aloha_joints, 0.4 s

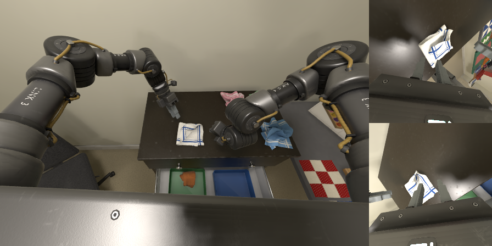R joints 89 18 -121 132 -66 -53 54, 439 -126 482, 50 18 -85, -45 -78 -43, 34. L joints 87 12 -116 68 -53 39 -70, 535 66 479, -36 -41 -84, -56 -62 55, 27. Torso joints 932. Base. Camera 120 3 1052, 54 2 -84, 4 -100 0
[1.525, 0.213, -2.019, 1.179, -0.927, 0.678, -1.214, 0.25, 1.547, 0.313, -2.116, 2.300, -1.156, -0.933, 0.947, 0.31, 0.932, 0.000, 0.000, 0.000]

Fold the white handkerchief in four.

[1.485, -0.021, -2.273, 0.806, -0.884, 1.126, -1.448, 0.21, 1.547, 0.313, -2.115, 2.301, -1.156, -0.933, 0.946, 0.31, 0.932, 0.000, 0.000, 0.000]
